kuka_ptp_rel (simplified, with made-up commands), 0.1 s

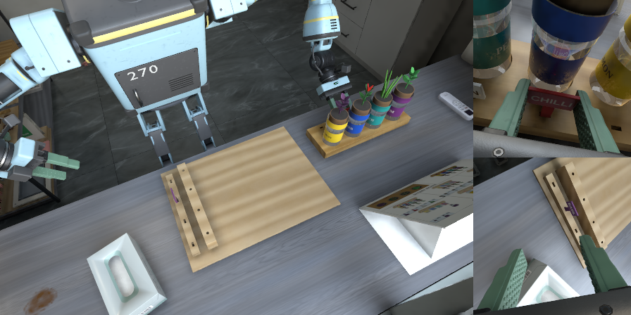R joints 47 75 -10 121 115 -89 54, 367 -313 284, 0 58 -81, 25 79 56, 56. L joints 57 101 -93 110 -74 -27 -18, 370 565 72, 85 -1 -52, -1 -100 1, 45. Torso joints 454. Base. Camera 905 -45 841, -55 18 -81, 40 91 -7

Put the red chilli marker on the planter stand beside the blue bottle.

L: PTP_REL {A1 -0.19, A2 -0.57, A3 -0.23, A4 -0.52, A5 -0.23, A6 -0.44, A7 0.17}
L: GRIP(39.4)
